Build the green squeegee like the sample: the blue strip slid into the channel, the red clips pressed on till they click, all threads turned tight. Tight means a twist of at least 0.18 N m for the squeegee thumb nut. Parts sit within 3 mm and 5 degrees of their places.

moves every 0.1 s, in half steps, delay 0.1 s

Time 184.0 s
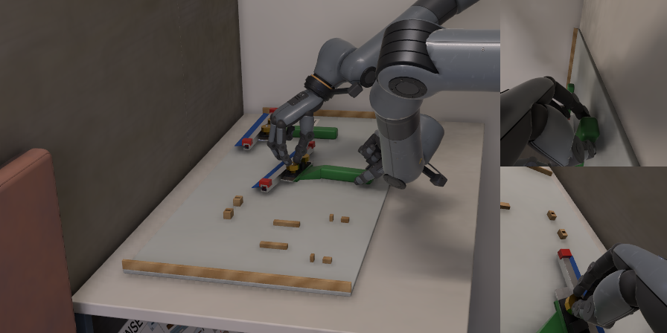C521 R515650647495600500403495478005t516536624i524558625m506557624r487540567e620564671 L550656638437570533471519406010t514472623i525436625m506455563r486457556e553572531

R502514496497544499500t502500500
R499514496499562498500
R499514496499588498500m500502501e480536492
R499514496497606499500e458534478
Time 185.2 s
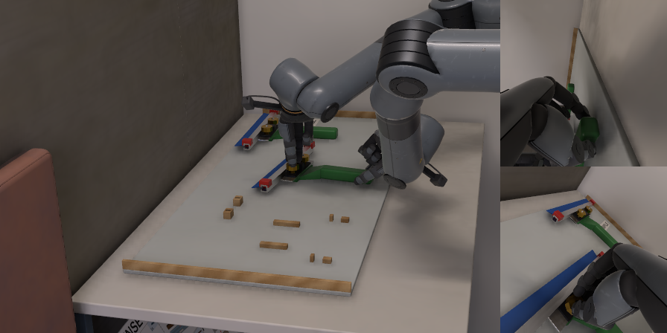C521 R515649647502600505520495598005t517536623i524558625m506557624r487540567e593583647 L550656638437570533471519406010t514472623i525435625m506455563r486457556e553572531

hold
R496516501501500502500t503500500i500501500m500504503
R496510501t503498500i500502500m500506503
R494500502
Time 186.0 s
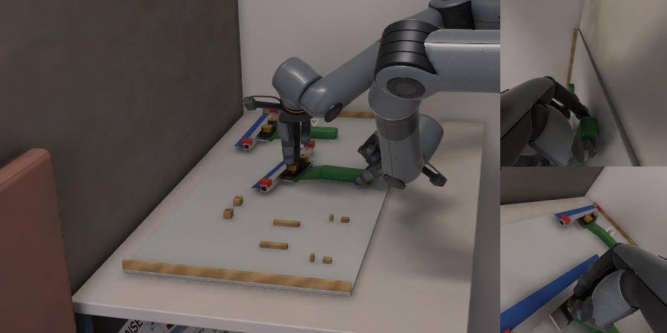C521 R514649647500600505483495598010t519534623i525559625m506562626r487540567e602579658 L550656638438571533471519406010t514472623i525436625m506455563r486457556e553572530

R502500499499384503500t499510497i500494498m500492496r500500497e585466570
R502502499499382503500t499500501i500500499m500499500r500500501
R502500499498384501500i500502501r500500501
R503500498498386501500t499495502r500500502e554464529
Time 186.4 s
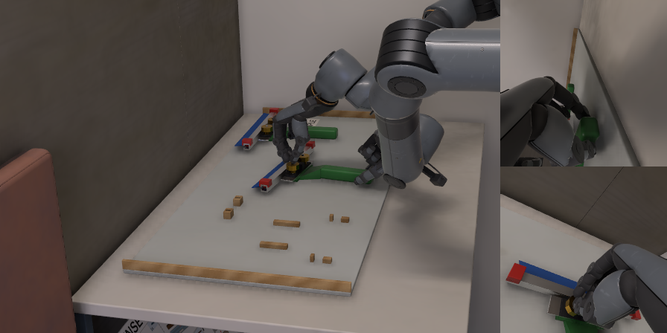C521 R515649647497600503413495549000t517540623i524556624m506556624r487540566e619573670 L550656638437571533471519406010t514472623i525436625m506455563r486457556e553572531

R502500499497404502500m500501500
R498498501498434504500e504460499
R498500501498452501500
R499500503498460501500
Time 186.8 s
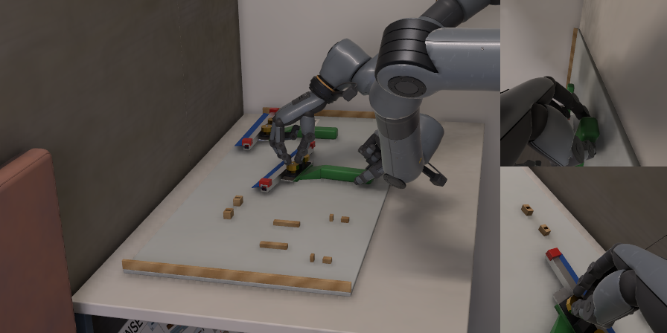C521 R516649647495600500401495489005t517536624i524558625m506557624r487540567e620564671 L550656638437570533471519406010t514472623i525436625m506455563r486457556e553572531

R498500504498462501500
R498500504500462500500e492504496
R499500498502456499500e503550508
R503502501502446499500
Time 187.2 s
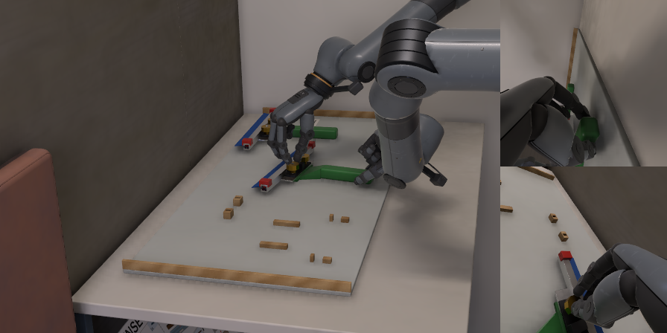C521 R515649647495600498407494464005t517536624i524558625m506557624r487540567e618562669 L550656638437570533471519406010t514472623i525436625m506455563r486457556e553572531

R502502503500442500500
R498500501498444501500
R497506499500458500500
R500516500500480500500
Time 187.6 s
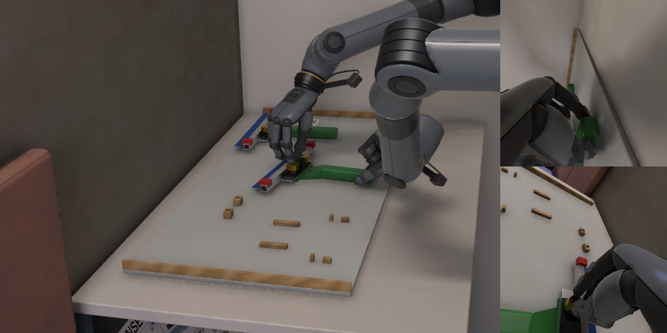C521 R516649647496600496432494427005t517536624i524558625m506557624r487540567e615576668 L550656638437571533471519406010t514472623i525436625m506455563r486457556e553572531

R500516500500510500500
R499516503502536499500
R498516501501550497500
R499514498499556498500e515448507
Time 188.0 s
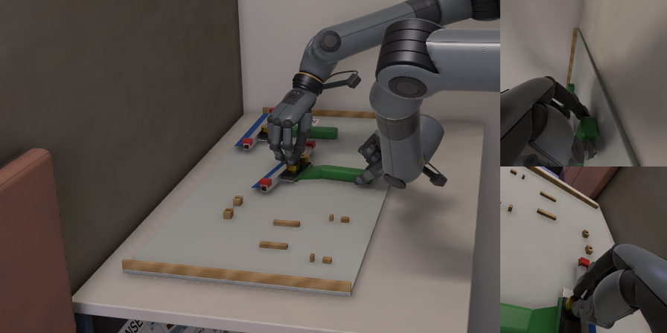C521 R516650647496600497423495436005t516536624i524558625m506557624r487540567e618573670 L550656638437570533471519406010t514472623i525436625m506455563r486457556e553572531

R500512500500554500500t501500500
R502512499498546501500
R503512498497542499500t502500500m500501501
R502512496497540499500
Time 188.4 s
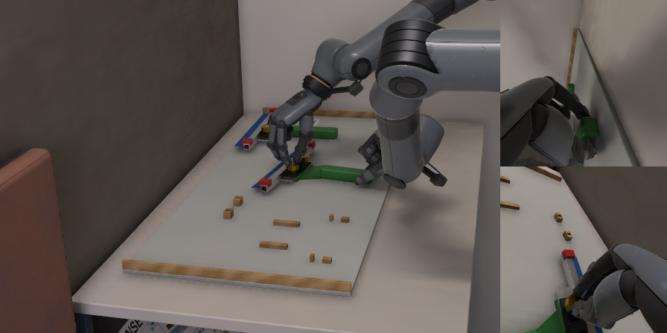C521 R515650647495600499405495469005t516536624i524558625m506557624r487540567e619563670 L550656638437570533471519406010t514472623i525436625m506455563r486457556e553572531

R502512496497540499500
R502512496497540499500t503500500
R501514494499558498500
R501514494499584498500e488542496
